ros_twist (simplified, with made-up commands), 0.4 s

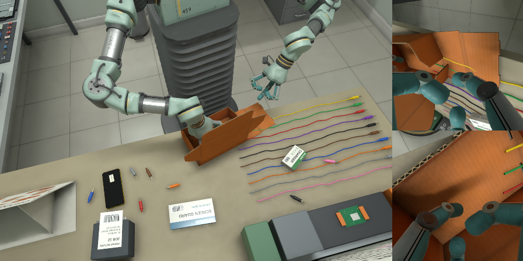R 485 -132 53, 0 24 -97, 85 51 12, 9, tips 0 0 146, 16 9 108, -17 9 108. L 428 125 99, 13 -54 -83, -38 75 -54, 9, tips 0 0 147, 17 -10 108, -16 -9 108. Base. Camera 926 -297 944, -47 13 -87, 38 92 -7

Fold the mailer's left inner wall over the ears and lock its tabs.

right_twist: {linear: {x: -0.005, y: -0.003, z: -0.075}, angular: {x: 0.02, y: -0.02, z: 0.04}}
right_gripper: {position: 0.009}
right_thumb: {thumb_x: 0.000, thumb_y: 0.000, thumb_z: 0.000}
right_index: {index_x: 0.000, index_y: 0.000, index_z: 0.000}
right_middle: {middle_x: 0.000, middle_y: 0.000, middle_z: 0.000}
left_twist: {linear: {x: -0.018, y: 0.068, z: -0.166}, angular: {x: -0.19, y: -0.20, z: -0.16}}
left_gripper: {position: 0.010}
left_thumb: {thumb_x: 0.000, thumb_y: 0.000, thumb_z: 0.000}
left_index: {index_x: 0.000, index_y: 0.000, index_z: 0.000}
left_middle: {middle_x: 0.000, middle_y: 0.000, middle_z: 0.000}
cmd_vel: {linear: {x: 0.000, y: 0.000}, angular: {z: 0.000}}
